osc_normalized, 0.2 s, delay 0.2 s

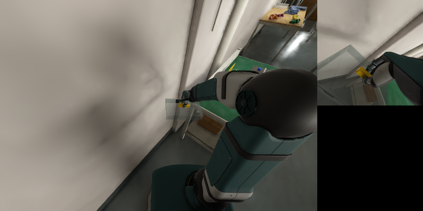R 510 9 1036, 0 0 -100, 100 -1 0, 10, tips 17 33 125, 24 58 126, 3 59 125. Base. Head 0 50. Camera 17 173 1612, 64 0 -77, 0 -100 0

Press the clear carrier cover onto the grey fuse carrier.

[0.000, 0.000, 0.000, 0.000, 0.000, 0.000, 1.00, 0.000, 0.000, 0.000, -0.003, 0.016, 0.008, 0.000, 0.000, 0.000, 0.000, 0.000, -0.051, 0.000, 0.000]
